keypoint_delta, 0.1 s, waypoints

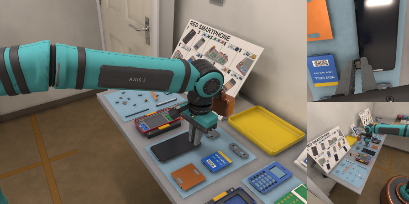R 129 542 575, -1 100 2, -62 -2 79, 12. Camera 594, 0 57 82, 100 0 0

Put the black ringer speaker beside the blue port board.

R483497512496501509495499496
